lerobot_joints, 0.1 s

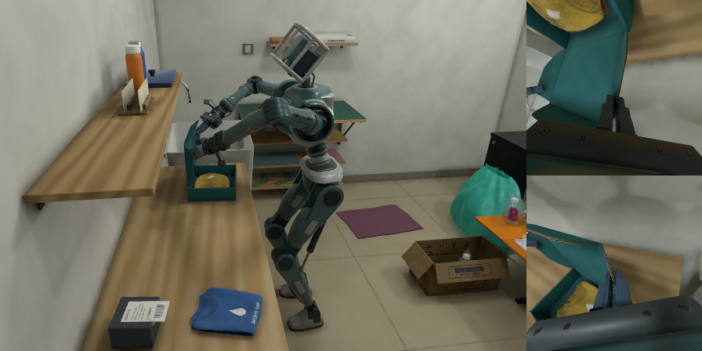R joints 93 66 -103 123 -138 30 51, 521 -165 232, 72 49 -49, 56 -83 0, 7. L joints 125 47 -145 113 -15 -6 -58, 547 138 231, 62 -60 -50, 69 72 0, 6. Torso joints 406. Base. Camera 467 1747 866, -13 -90 -42, -99 14 0
{"right_j1.pos": 92.8, "right_j2.pos": 66.0, "right_j3.pos": -102.8, "right_j4.pos": 122.8, "right_j5.pos": -138.0, "right_j6.pos": 29.5, "right_j7.pos": 51.4, "right_grip.pos": 6, "left_j1.pos": 124.9, "left_j2.pos": 46.8, "left_j3.pos": -144.6, "left_j4.pos": 112.6, "left_j5.pos": -15.1, "left_j6.pos": -6.4, "left_j7.pos": -57.6, "left_grip.pos": 6, "t1.pos": 405.8, "forward.pos": 0.0, "left.pos": 0.0, "turn_left.pos": 0.0}

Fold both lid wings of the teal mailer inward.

{"right_j1.pos": 89.0, "right_j2.pos": 63.7, "right_j3.pos": -98.5, "right_j4.pos": 125.8, "right_j5.pos": -147.1, "right_j6.pos": 39.6, "right_j7.pos": 63.1, "right_grip.pos": 7, "left_j1.pos": 126.3, "left_j2.pos": 43.9, "left_j3.pos": -145.8, "left_j4.pos": 116.6, "left_j5.pos": -0.4, "left_j6.pos": -16.3, "left_j7.pos": -66.5, "left_grip.pos": 7, "t1.pos": 405.0, "forward.pos": 0.0, "left.pos": 0.0, "turn_left.pos": 0.0}
